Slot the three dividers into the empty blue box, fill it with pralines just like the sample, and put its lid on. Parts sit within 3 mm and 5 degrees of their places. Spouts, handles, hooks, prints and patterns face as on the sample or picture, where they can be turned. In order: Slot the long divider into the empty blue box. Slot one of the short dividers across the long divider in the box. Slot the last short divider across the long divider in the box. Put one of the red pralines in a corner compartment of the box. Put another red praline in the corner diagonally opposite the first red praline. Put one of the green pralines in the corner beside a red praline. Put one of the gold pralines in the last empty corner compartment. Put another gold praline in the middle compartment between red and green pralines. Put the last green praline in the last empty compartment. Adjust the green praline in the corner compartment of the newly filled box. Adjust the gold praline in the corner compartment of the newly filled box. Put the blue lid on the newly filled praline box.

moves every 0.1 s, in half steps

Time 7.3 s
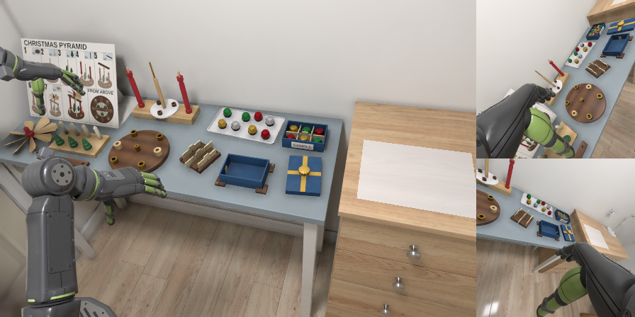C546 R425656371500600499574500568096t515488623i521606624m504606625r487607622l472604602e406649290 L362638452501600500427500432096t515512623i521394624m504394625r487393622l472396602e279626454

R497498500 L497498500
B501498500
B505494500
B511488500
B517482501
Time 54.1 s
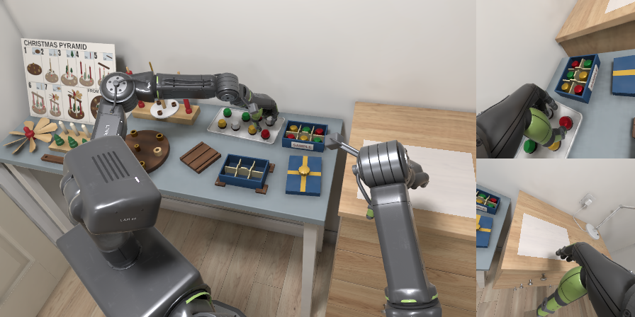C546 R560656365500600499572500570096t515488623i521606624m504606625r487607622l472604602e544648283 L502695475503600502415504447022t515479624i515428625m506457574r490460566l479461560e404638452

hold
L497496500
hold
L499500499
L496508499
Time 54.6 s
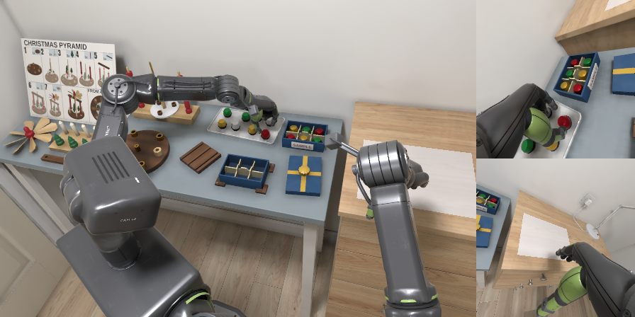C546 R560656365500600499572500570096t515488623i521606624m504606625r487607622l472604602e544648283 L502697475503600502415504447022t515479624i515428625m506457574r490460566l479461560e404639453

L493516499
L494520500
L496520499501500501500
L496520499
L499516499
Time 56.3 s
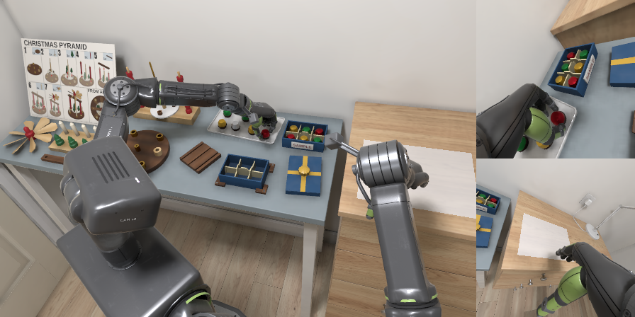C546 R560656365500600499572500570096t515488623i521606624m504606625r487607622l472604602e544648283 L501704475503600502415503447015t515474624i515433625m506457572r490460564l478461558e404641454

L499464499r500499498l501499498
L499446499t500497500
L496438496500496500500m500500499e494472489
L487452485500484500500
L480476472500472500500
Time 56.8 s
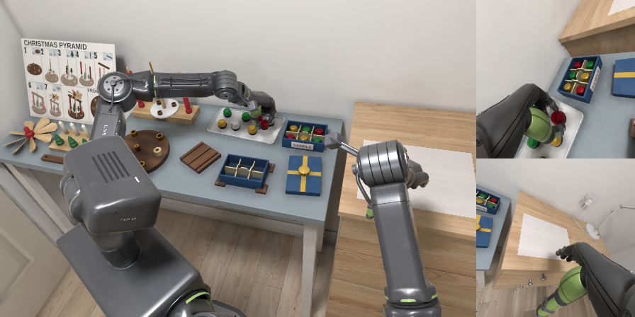C546 R560656365500600499572500570096t515488623i521606624m504606625r487607622l472604602e544648283 L500692474503600502418504443014t515474624i515433625m506457569r490459562l479460556e402635451

L475492465499466501500e496480490
L474496464500464500500e497488494
L472498465501464501500e501486493
L472498465501464501500e507480487
L474498464500464500500e511478486
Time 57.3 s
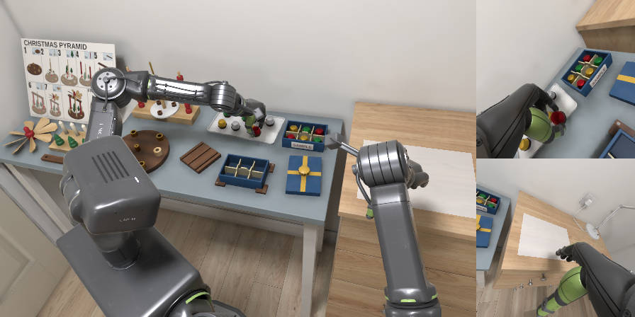C546 R560656365500600499572500570096t515488623i521606624m504606625r487607622l472604602e544648283 L493691464502600503441504419014t515474624i515433625m506457569r491459562l479460556e402630449

L474498464500464500500e512476484
L474496464499464501500
L472498465499464501500
L472498465501464501500
L474498464501464501500
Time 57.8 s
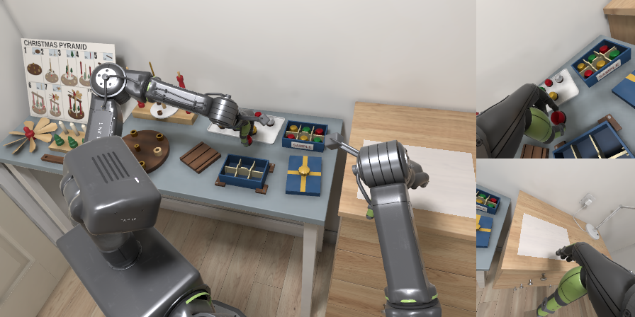C546 R560656365500600499572500570096t515488623i521606624m504606625r487607622l472604602e544648283 L487691455501600503471504404014t515474624i515433625m506457569r491459562l479460556e405624445

L474498464500462500500
L474498464500464500500
L472496465500464500500e524480478
L472496465499464501500t502497499e524480478
L474498464499464501500e522484480
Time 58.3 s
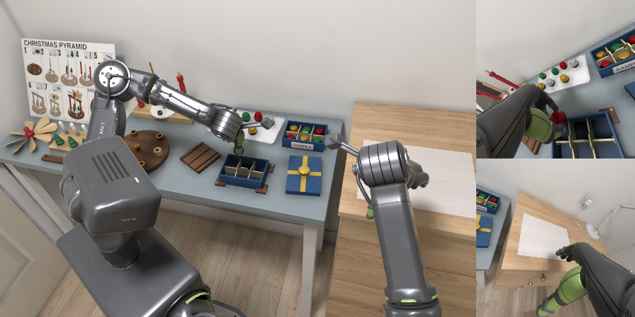C546 R560656365500600499572500570096t515488623i521606624m504606625r487607622l472604602e544648283 L480690445500600503505503400014t515474624i515433625m506457569r491459562l479460556e411619439

L475498465500464500500
L472498465500464500500
L472498465500464500500
L475504468500466500500t499497500
L478512474500472500500
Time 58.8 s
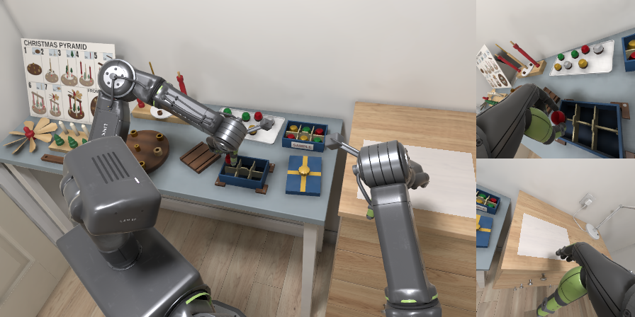C546 R560656365500600499572500570096t515488623i521606624m504606625r487607622l472604602e544648284 L474691436499600503535503406014t517473624i515433625m506457569r491459562l479460556e417617435

L486524483500484500500
L493528493499494501500
L496518499
hold
L497500500
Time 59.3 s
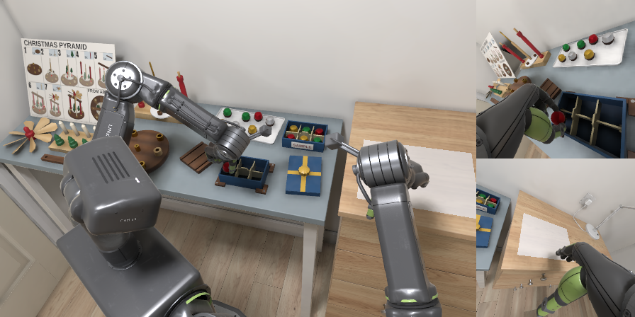C546 R560656365500600499572500570096t515488623i521606624m504606625r487607622l472604602e544648284 L472696433498600503545503411014t516474625i515433625m506457569r491459562l479460556e420618435

hold
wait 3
L497498503
hold
hold
hold
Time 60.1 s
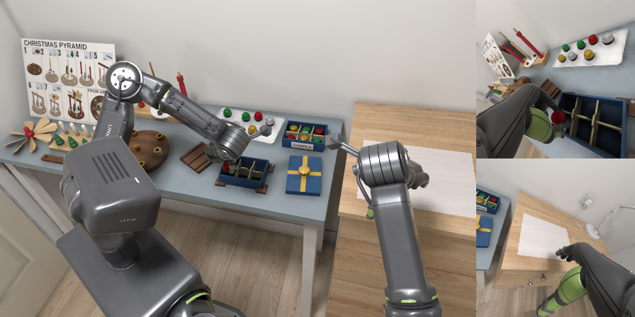C546 R560656365500600499572500570096t515488623i521606624m504606625r487607622l472604602e544648284 L472696433498600502545503411014t515474625i515433625m506457569r491459562l479460556e420619435

L499506499
L500512500
L500514500
L499512501i500502500
L497508500t500499500i500501500
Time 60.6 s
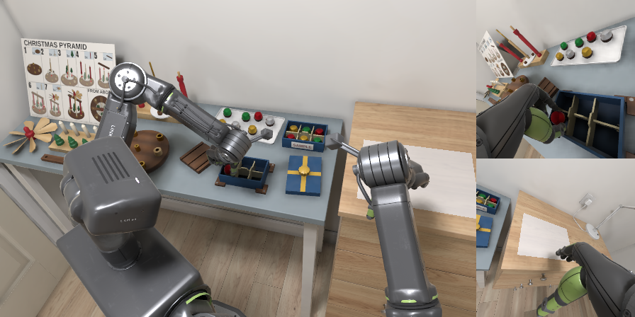C546 R560656365500600499572500570096t515488623i521606624m504606625r487607622l472604602e544648284 L472700433498600502545503411014t516473624i515432625m506457569r491459562l479460556e421620436

Lt500501500i500499500
Lt500503500i500498500
hold
Li500498500
L497496500
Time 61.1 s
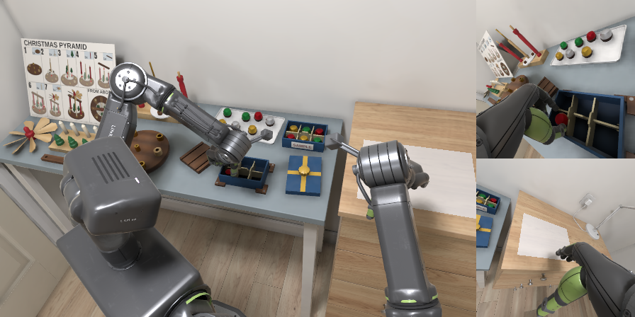C546 R560656365500600499572500570096t515488623i521606624m504606625r487607622l472604602e544648284 L472700433498600502545503411016t516475624i516431625m506457569r491459562l479460556e421620436

L497484500t500502500i500498500
L499470504t500504500i500496500
L506462523t500505500i500498500m500500501r500500501l500500501
L514462544t500503500m500500503r500500502l500500502e486492500
L523478569m500500504l500501502e493504507
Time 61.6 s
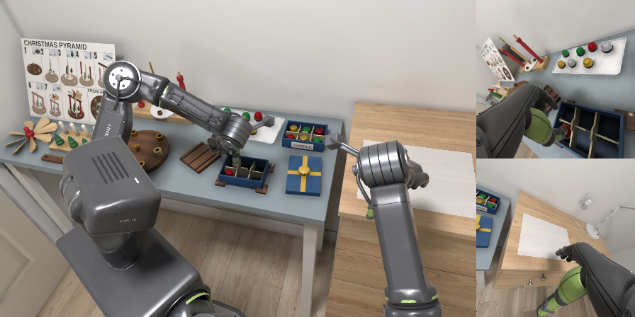C546 R560656365500600499572500570096t515488623i521606624m504606625r487607622l472604602e544648284 L475692440498600502545503411022t516480624i516428625m506457571r491459563l479460557e419618436

L529492586i499499500r499500502l500501503e500518514
L531500594501500499500m500500502l500500502e507524518
L533500596r500500502l500500501e513526515
L531498594r500501501e517528514
L531498594r500501501e523530511
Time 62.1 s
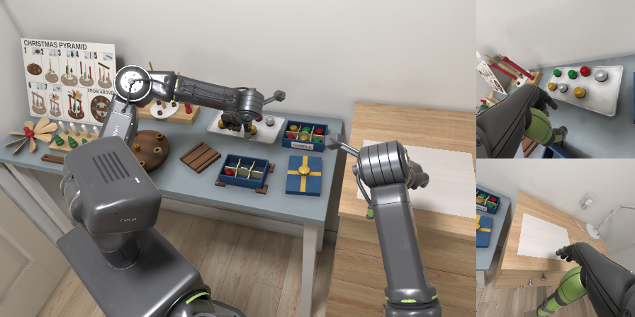C546 R560656365500600499572500570096t515488623i521606624m504606625r487607622l472604602e544648283 L483692463498600502545503411023t516480624i515427625m506457574r490459565l479460559e421625440

L533498593e527540515
L533500593e531550516
L533500596
L533498593
L533502584e552558498
